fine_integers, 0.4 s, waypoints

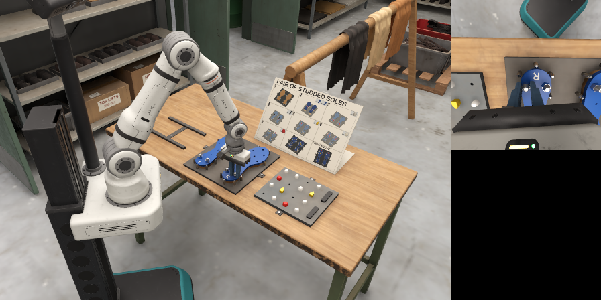R 466 94 34, 1 0 -100, -72 69 -1, 17. Base. Camera 228 -1059 1022, 14 79 -59, 99 -17 0
46646,9426,3413,-12318,28811,-81,1698,0,0,0

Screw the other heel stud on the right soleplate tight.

46665,9422,3393,-11955,28957,-64,3198,7,0,0
